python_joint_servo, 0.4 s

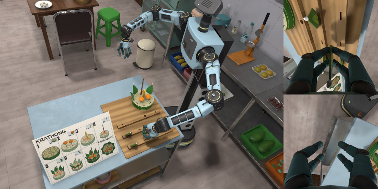R joints 70 55 -84 89 -94 72 87, 516 -261 953, 5 17 -98, -59 80 11, 36, tips 19 -26 131, 19 26 131, -19 26 131, -19 -26 131. L joints 67 80 -95 78 -60 51 85, 464 459 913, 24 -36 -90, -16 90 -40, 0, tips 19 8 130, 19 -8 131, -19 -8 131, -19 8 131. Torso joints 800. Base. Camera 749 1115 2076, -20 -63 -75, -98 18 11
right.servo_j([1.224, 0.956, -1.459, 1.546, -1.649, 1.261, 1.511])
right.gripper.move(0.036)
right.move_thumb(0.019, -0.026, 0.131)
right.move_index(0.019, 0.026, 0.131)
right.move_middle(-0.019, 0.026, 0.131)
right.move_ring(-0.019, -0.026, 0.131)
left.servo_j([1.164, 1.388, -1.656, 1.361, -1.053, 0.887, 1.478])
left.gripper.move(0.000)
left.move_thumb(0.019, 0.008, 0.130)
left.move_index(0.019, -0.008, 0.131)
left.move_middle(-0.019, -0.008, 0.131)
left.move_ring(-0.019, 0.008, 0.131)
torso.move(0.800)
base.move(0.000, 0.000, 0.000)

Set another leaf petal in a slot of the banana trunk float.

right.move_middle(-0.019, 0.025, 0.131)
right.move_ring(-0.019, -0.025, 0.131)
left.servo_j([1.293, 1.253, -1.613, 1.599, -1.422, 1.024, 1.388])
left.move_thumb(0.019, -0.007, 0.122)
left.move_index(0.019, 0.015, 0.117)
left.move_middle(-0.019, 0.017, 0.116)
left.move_ring(-0.019, -0.015, 0.116)
